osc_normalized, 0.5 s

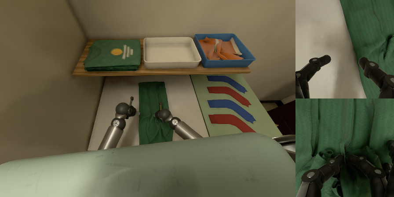R 437 -136 785, 38 2 -93, 5 -100 0, 0, tips 0 -8 145, 23 77 145, 0 10 147, -23 78 145. L 448 66 873, 34 -14 -93, -40 -92 0, 49, tips 0 34 145, 23 -100 131, 0 -33 146, -23 -99 133. Base. Head -6 59. Camera 120 -8 1596, 51 -6 -86, -11 -99 0

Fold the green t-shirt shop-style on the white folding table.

[0.017, 0.005, -0.062, 0.004, 0.000, -0.001, 1.00, 0.000, 0.000, 0.000, 0.000, 0.000, 0.000, 0.000, 0.000, 0.000, 0.000, 0.000, 0.000, 0.000, 0.000, 0.000, 0.000, 0.000, 0.000, 0.21, 0.000, 0.000, 0.000, 0.000, 0.000, 0.000, 0.000, 0.000, 0.000, 0.000, 0.000, 0.000, 0.000, 0.000, 0.000, 0.000, 0.000]
